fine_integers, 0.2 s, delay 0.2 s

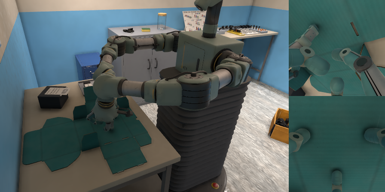R 543 -6 16, 0 1 -100, -87 49 0, 89, tips 0 -51 146, 45 26 145, -46 27 146. L 581 101 70, 1 -29 -96, 0 96 -29, 9, tips 0 0 146, 17 -10 108, -16 -9 108. Base. Camera 726 757 602, -38 -78 -50, -91 42 3
54274,-579,1633,-15831,27113,85,8871,0,-5122,14600,4548,2587,14518,-4630,2684,14562,58063,10068,7038,-47,31024,-4549,946,0,-31,14621,1654,-957,10827,-1643,-907,10780,0,0,0

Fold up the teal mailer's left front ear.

54214,-741,417,-15799,27144,8,9163,0,-5419,14699,4656,2688,14622,-4566,2625,14628,48343,17198,6797,-91,31298,-3178,945,0,-92,14549,1681,-964,10864,-1652,-914,10772,-3,4,2
